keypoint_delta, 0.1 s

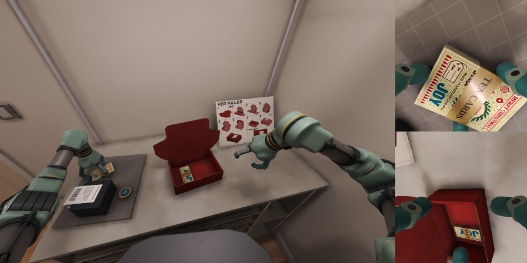R 205 413 367, -21 89 41, -42 30 -86, 69, tips 0 -42 146, 36 21 147, -37 21 147. L -518 602 417, 0 100 -1, -18 1 98, 75, tips 0 48 147, 37 -21 146, -39 -23 146. Base. Camera 633, 0 61 79, 100 0 0

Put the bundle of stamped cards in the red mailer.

R500500500502499504498501496t500500500i500500500m500501500 L501463501503500485498500514t500489499i487508497m514509497 B500500500
